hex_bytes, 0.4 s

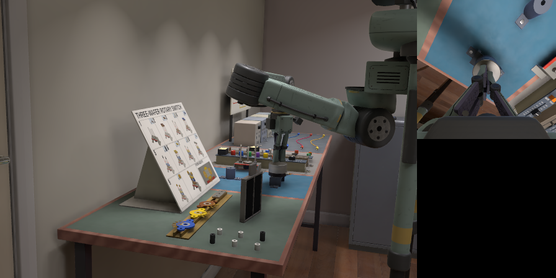R 249 297 1497, 0 100 0, -35 0 94, 0. Base. Camera 1141, 0 16 99, 100 -2 0

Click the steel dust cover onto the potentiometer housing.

801801841800800800FD9800800800
